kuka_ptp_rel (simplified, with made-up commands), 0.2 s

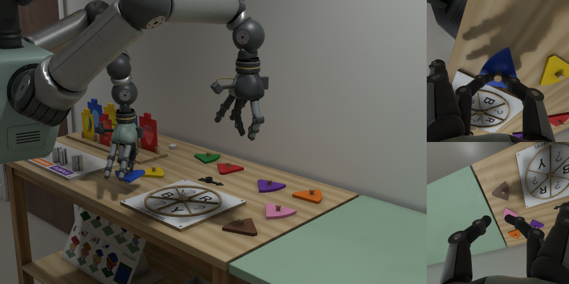R joints 150 43 -147 94 -79 38 34, 518 -398 276, 0 0 -100, 0 100 0, 24, tips 0 -21 145, 23 102 130, 0 20 147, -23 102 130. L joints 115 13 -114 125 -61 10 62, 369 27 76, 0 0 -100, 75 67 0, 11, tips 0 15 145, 23 -93 137, 0 -13 146, -23 -92 138. Torso joints 624. Base. Camera -243 -1536 664, 48 83 -29, 86 -51 0

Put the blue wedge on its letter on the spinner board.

R: PTP_REL {A1 -0.03, A2 -0.08, A3 0.03, A4 -0.05, A5 -0.01, A6 0.04, A7 0.01}
L: PTP_REL {A1 1.80, A2 -4.39, A3 -0.66, A4 -6.36, A5 1.75, A6 4.20, A7 -25.03}
L: GRIP(0.0)
L: SET_index({index_x 0.0, index_y -0.8, index_z -1.1})
L: SET_ring({ring_x 0.0, ring_y 0.9, ring_z 0.6})
